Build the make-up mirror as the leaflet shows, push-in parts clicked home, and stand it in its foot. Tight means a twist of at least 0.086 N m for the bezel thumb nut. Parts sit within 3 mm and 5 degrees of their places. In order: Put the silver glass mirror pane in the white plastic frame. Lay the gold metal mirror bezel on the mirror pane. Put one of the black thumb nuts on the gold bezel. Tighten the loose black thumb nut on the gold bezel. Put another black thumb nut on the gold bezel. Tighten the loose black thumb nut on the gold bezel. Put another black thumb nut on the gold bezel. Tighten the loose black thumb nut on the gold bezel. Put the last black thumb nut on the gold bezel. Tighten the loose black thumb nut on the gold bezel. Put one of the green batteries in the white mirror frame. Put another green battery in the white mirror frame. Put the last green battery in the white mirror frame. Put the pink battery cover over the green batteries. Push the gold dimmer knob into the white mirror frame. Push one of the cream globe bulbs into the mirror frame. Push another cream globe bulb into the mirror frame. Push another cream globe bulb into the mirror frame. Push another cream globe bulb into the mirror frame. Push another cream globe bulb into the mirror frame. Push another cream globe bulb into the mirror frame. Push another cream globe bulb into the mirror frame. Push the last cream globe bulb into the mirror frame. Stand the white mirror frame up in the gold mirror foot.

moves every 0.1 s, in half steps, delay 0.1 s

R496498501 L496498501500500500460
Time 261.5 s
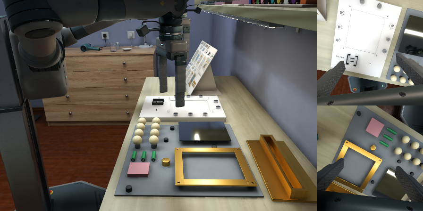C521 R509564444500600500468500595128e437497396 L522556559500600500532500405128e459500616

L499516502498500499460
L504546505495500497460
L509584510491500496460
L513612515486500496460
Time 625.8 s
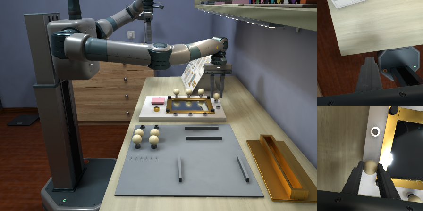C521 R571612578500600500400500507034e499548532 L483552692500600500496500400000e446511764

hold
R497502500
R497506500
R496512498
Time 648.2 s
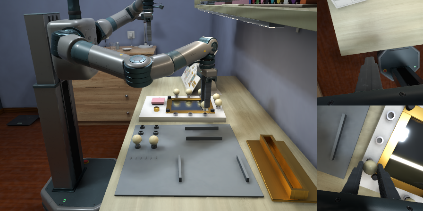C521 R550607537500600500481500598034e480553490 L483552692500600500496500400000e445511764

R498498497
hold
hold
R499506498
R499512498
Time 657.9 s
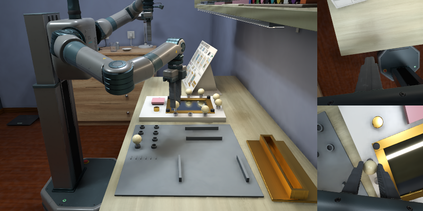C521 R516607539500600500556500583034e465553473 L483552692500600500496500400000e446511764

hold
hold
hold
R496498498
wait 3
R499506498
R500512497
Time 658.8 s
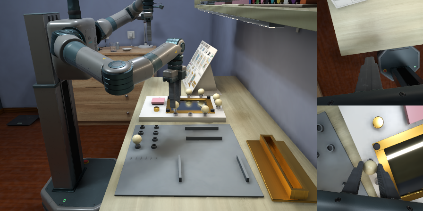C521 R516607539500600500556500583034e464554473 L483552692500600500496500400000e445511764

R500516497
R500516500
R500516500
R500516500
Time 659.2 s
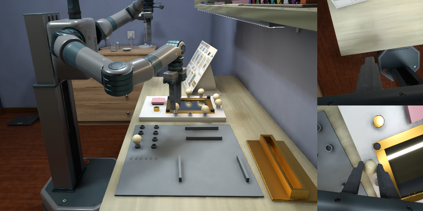C521 R516609539500600500556500583034e464555473 L483552692500600500496500400000e446511764

R499514498
hold
R497502500
hold
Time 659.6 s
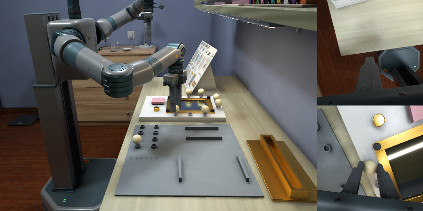C521 R517612539500600500556500583034e464556473 L483552692500600500496500400000e446511764

hold
R497500500
R497506500
R497512500
R497518500498500501500
R497524500
R497530500
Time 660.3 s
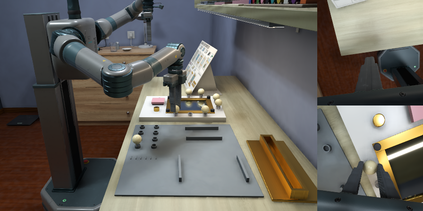C521 R517612539500600500556499583034e464556473 L482552692500600500496500400000e446510764

hold
hold
R496530498
hold
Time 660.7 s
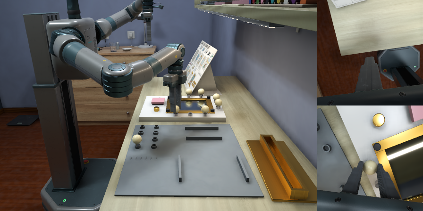C521 R517612539500600500556500583034e464556473 L482552692500600500496500400000e446511764

hold
R499504498500500500500
R497506500
hold
R497506500500500500513
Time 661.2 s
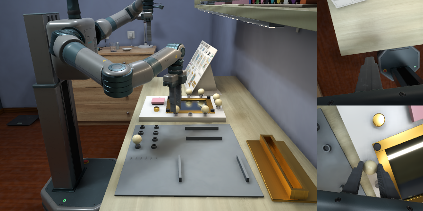C521 R517612539500600500556500583034e464556473 L483552692500600500496500400000e446511764

hold
hold
hold
hold
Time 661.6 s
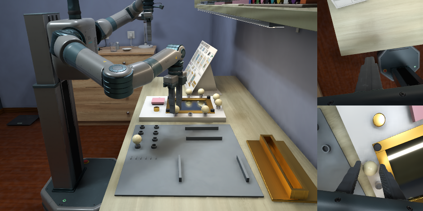C521 R517613539500600500556500583047e464557473 L483552692500600500496500400000e446511764

R497498500500500500500
hold
hold
R499472498
R495444494
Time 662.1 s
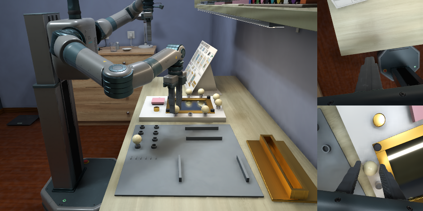C521 R516613539500600500556500583047e464557473 L483552692500600500496500400000e446511764

R482424473
R463426445
R447448417
R435472398
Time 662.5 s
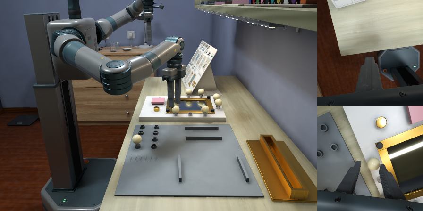C521 R515603536500600500556500583047e462552470 L483552692500600500496500400000e446511764

R431490389
R429496386
R427498384
R429498386
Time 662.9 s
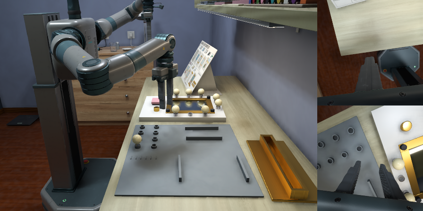C521 R504600518500600500556500583047e446549458 L483552692500600500496500400000e445511764

R429500386
R427500387
R429498386
R427498387
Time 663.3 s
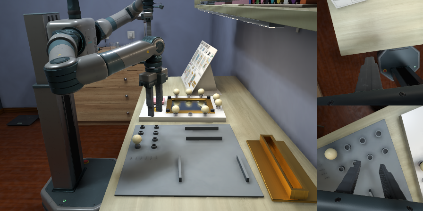C521 R493600499500600500555500583047e425544449 L483552692500600500496500400000e446511764

R430502388
R432512394
R448528419
R466540448
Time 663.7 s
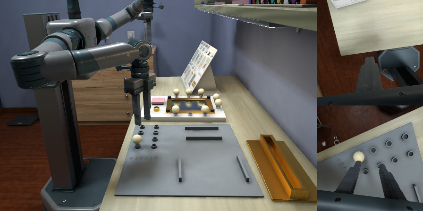C521 R482601481500600500556500583047e404538444 L483552692500600500496500400000e446511764

R483534478
R494520492
hold
hold
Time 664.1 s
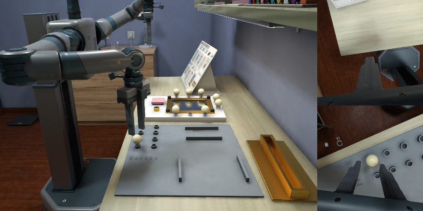C521 R478606474500600500555500583047e398536444 L483552692500600500496500400000e446511764

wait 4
R500498503
hold
hold
hold
R496508508
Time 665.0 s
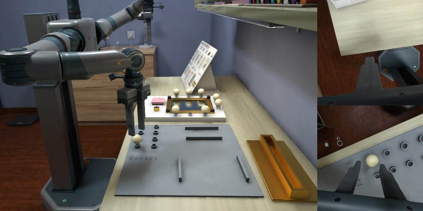C521 R478607474500600500556500583047e398536444 L483552692500600500496500400000e446511764

R495522514
R495534514
R496540508
R498540504
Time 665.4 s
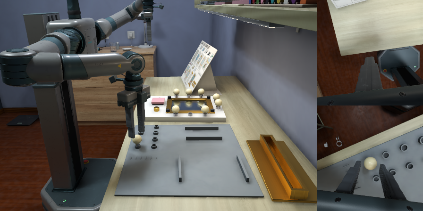C521 R477610476500600500556500583047e398536444 L483552692500600500496500400000e446511764

R497536502
R497524502
hold
hold
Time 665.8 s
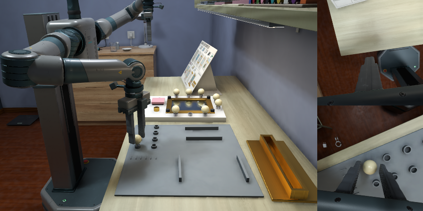C521 R477616476500600500556500583047e399537444 L483552692500600500496500400000e446511764

hold
R498498501500500500479
hold
hold
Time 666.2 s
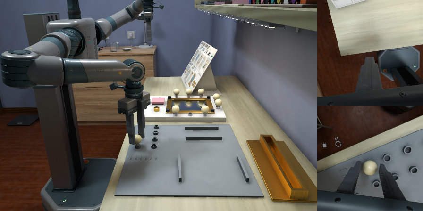C521 R477616476500600500556500583034e399537444 L483552692500600500496500400000e446511764

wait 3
R500468500
R501434502
R504396505
R509380516
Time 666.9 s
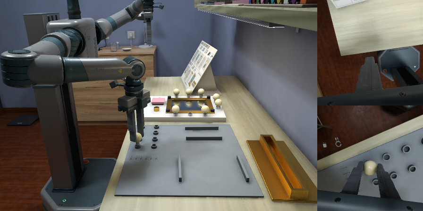C521 R477613476500600500556500583034e399537444 L483552692500600500496500400000e446511764

R534398542506500501500
R562430571510500503500e597522509
R585464596514500505500e630532519
R597484607514500505500
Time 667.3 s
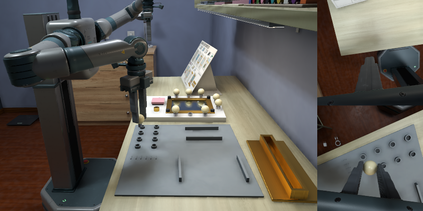C521 R482596481500600502556498583034e405538445 L482552692500600500496500400000e446511764

R599494611515500504500
R597496612514500502500
R597496612516500501500
R597496612516500501500
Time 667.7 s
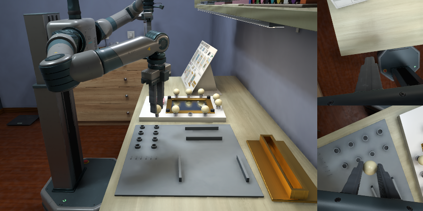C521 R498594499497599510556493583034e428543450 L483552692500600500496500400000e446511764

R599498611516500501500
R599498611514500502500
R599498611514500502500
R596500610514500502500e605514576
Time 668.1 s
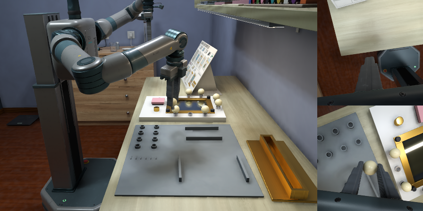C521 R514594517495598519556487582034e448548460 L483552692500600500496500400000e446511764

R590520602513500500500
R578542589512500499500
R553562560
R526568531
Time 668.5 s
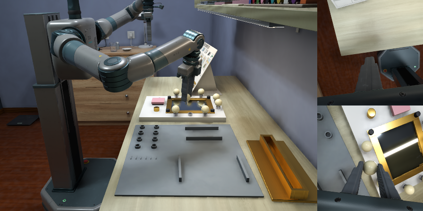C521 R530597534493596526556482581034e464551472 L483552692500600500496500400000e446510764

R507552510
R498528501502500499500
hold
hold
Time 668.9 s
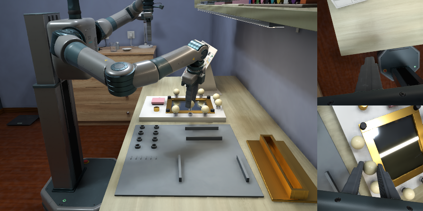C521 R533606538494596528556480581034e466556475 L483552692500600500496500400000e445510764

hold
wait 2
R498498497
hold
hold
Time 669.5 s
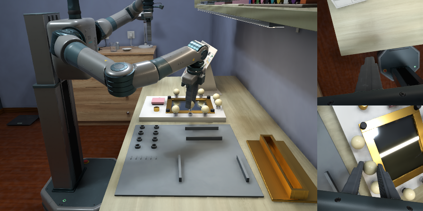C521 R533606538494596528556480581034e466556475 L483552692500600500496500400000e445510764

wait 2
R497506500
R497514500
R497520500
R497520500
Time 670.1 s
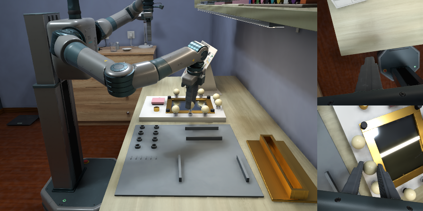C521 R533607538494596528556480581034e466556475 L483552692500600500496500400000e445510764

R497518500
R497516500
R497512500
hold
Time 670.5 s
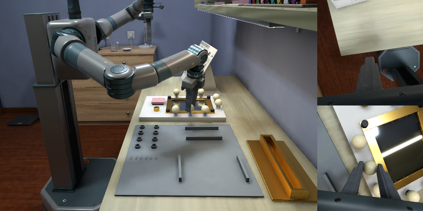C521 R533611538494596528556480580034e465558475 L483552692500600500496500400000e445510764

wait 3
R497502500
R497508500
R497512500
R497518500500500500490
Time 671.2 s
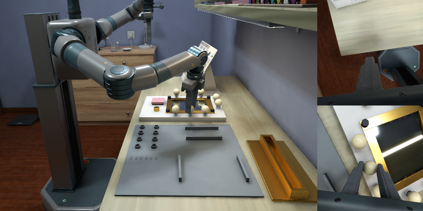C521 R533612538494596528556480580034e465558475 L483552692500600500496500400000e445510764

R497524500
R497530500
R499532498
hold
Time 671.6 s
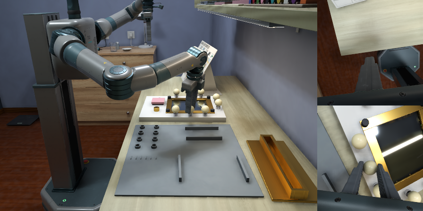C521 R533612538495596528556479580033e465559475 L482552692500600500496500400000e446510764

hold
hold
R499506498
R497508500
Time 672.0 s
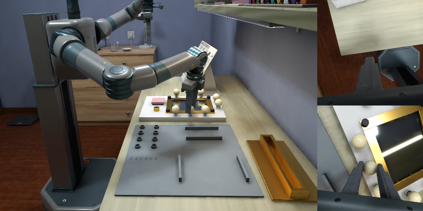C521 R533612538495596529556479580033e465559475 L482552693500600500496500400000e446511764

hold
R497510500500500500513
hold
R497508500
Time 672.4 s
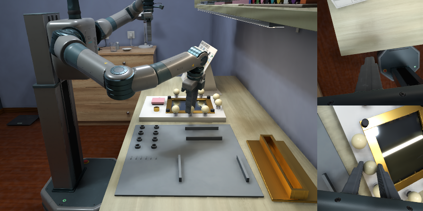C521 R533612538494596528556480581038e465559475 L483552692500600500496500400000e446511764

hold
hold
hold
R499496498
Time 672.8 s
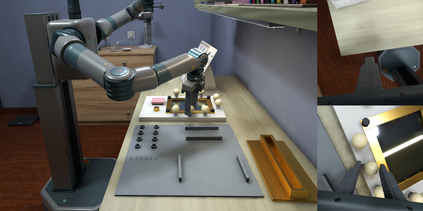C521 R533613538494596528556480581046e465559475 L483552692500600500496500400000e445510764

R499486496
R500474493
R500474493
hold
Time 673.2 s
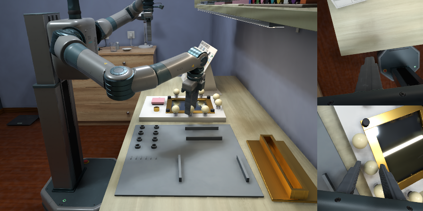C521 R533612538494596528556480580046e465559475 L483552692500600500496500400000e445510764

hold
hold
hold
R497472500
R497448500
